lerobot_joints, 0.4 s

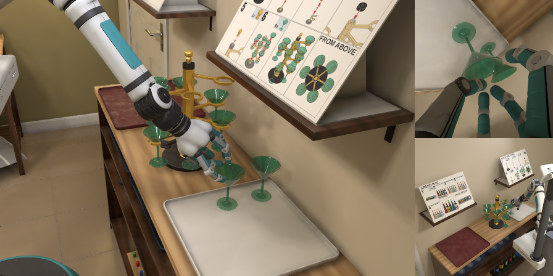R joints 31 47 94 92 21 -115, 727 -291 1014, 69 0 -72, 72 0 69, 13, tips 0 -6 146, 59 -19 147, 11 15 147, -11 15 147, -58 -19 146. Torso joints 808. Base. Camera 465 -1159 1587, 22 85 -49, 97 -23 4
{"j1.pos": 30.6, "j2.pos": 47.1, "j3.pos": 93.9, "j4.pos": 92.1, "j5.pos": 20.7, "j6.pos": -115.2, "grip.pos": 8, "thumb_x.pos": 0.0, "thumb_y.pos": -6.3, "thumb_z.pos": 145.9, "index_x.pos": 58.6, "index_y.pos": -18.8, "index_z.pos": 146.8, "middle_x.pos": 10.7, "middle_y.pos": 15.4, "middle_z.pos": 147.0, "ring_x.pos": -10.9, "ring_y.pos": 14.9, "ring_z.pos": 146.9, "little_x.pos": -58.0, "little_y.pos": -19.0, "little_z.pos": 146.4, "t1.pos": 807.6, "forward.pos": 0.0, "left.pos": 0.0, "turn_left.pos": 0.0}

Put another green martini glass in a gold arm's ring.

{"j1.pos": 30.2, "j2.pos": 47.8, "j3.pos": 92.8, "j4.pos": 91.8, "j5.pos": 20.4, "j6.pos": -114.5, "grip.pos": 8, "thumb_x.pos": 0.0, "thumb_y.pos": -6.0, "thumb_z.pos": 145.1, "index_x.pos": 58.5, "index_y.pos": -18.7, "index_z.pos": 146.9, "middle_x.pos": 11.3, "middle_y.pos": 16.0, "middle_z.pos": 147.5, "ring_x.pos": -11.5, "ring_y.pos": 15.6, "ring_z.pos": 147.4, "little_x.pos": -57.3, "little_y.pos": -18.9, "little_z.pos": 146.6, "t1.pos": 807.6, "forward.pos": 0.0, "left.pos": -0.2, "turn_left.pos": 0.0}
